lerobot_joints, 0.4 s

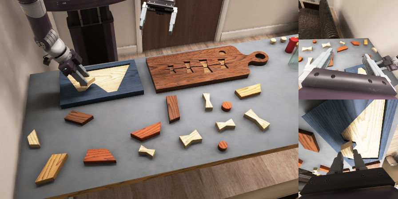R joints -2 60 11 124 -50 -32 -26, 351 -85 91, 11 41 -90, -97 26 0, 33. L joints 33 -11 69 112 -68 -57 -163, 404 204 309, 76 -43 -48, -45 -89 9, 94. Torso joints 881. Base. Camera 1165 -41 828, -64 18 -75, 28 96 -1
{"right_j1.pos": -2.4, "right_j2.pos": 59.8, "right_j3.pos": 10.8, "right_j4.pos": 123.7, "right_j5.pos": -49.7, "right_j6.pos": -32.4, "right_j7.pos": -25.8, "right_grip.pos": 35, "left_j1.pos": 33.0, "left_j2.pos": -11.5, "left_j3.pos": 68.8, "left_j4.pos": 112.0, "left_j5.pos": -68.2, "left_j6.pos": -57.0, "left_j7.pos": -162.8, "left_grip.pos": 100, "t1.pos": 881.2, "forward.pos": 0.0, "left.pos": 0.0, "turn_left.pos": 0.0}

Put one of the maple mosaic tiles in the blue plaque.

{"right_j1.pos": 0.5, "right_j2.pos": 63.3, "right_j3.pos": 11.3, "right_j4.pos": 121.0, "right_j5.pos": -58.8, "right_j6.pos": -30.1, "right_j7.pos": -31.9, "right_grip.pos": 25, "left_j1.pos": 33.0, "left_j2.pos": -11.5, "left_j3.pos": 68.8, "left_j4.pos": 112.0, "left_j5.pos": -68.2, "left_j6.pos": -57.0, "left_j7.pos": -162.8, "left_grip.pos": 100, "t1.pos": 881.2, "forward.pos": 0.0, "left.pos": 0.0, "turn_left.pos": 0.0}
